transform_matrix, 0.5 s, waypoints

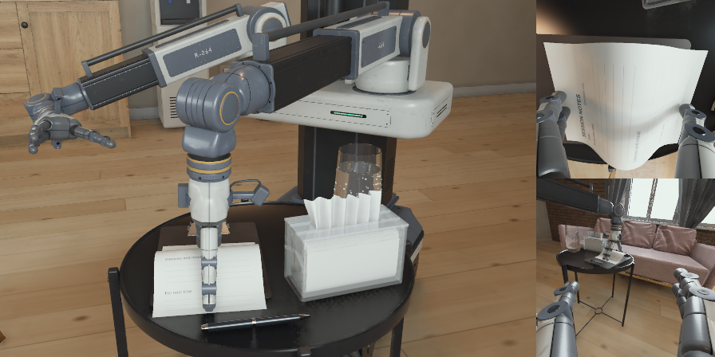R 587 -292 614, 46 89 -7, 88 -44 18, 126, tips 0 -75 146, 12 74 147, -12 74 147. L 738 136 526, 2 -4 -100, 82 57 -1, 126, tips 0 82 142, 12 -85 141, -12 -84 142. Camera 1292 540 925, -82 -45 -36, -48 88 0
right matrix: -0.127 0.880 0.458 0.587 0.143 -0.441 0.886 -0.292 0.982 0.178 -0.069 0.614; gripper: 0.126; thumb: 0.000 -0.075 0.146; index: 0.012 0.074 0.147; middle: -0.012 0.074 0.147
left matrix: -0.570 0.822 0.017 0.738 0.821 0.570 -0.039 0.136 -0.041 -0.008 -0.999 0.526; gripper: 0.126; thumb: 0.000 0.082 0.142; index: 0.012 -0.085 0.141; middle: -0.012 -0.084 0.142

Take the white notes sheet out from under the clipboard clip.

right matrix: -0.127 0.880 0.458 0.587 0.143 -0.440 0.886 -0.292 0.982 0.178 -0.070 0.614
left matrix: -0.569 0.822 0.011 0.746 0.822 0.569 -0.040 0.142 -0.039 -0.013 -0.999 0.526; gripper: 0.124; thumb: 0.000 0.076 0.145; index: 0.012 -0.073 0.146; middle: -0.012 -0.074 0.147
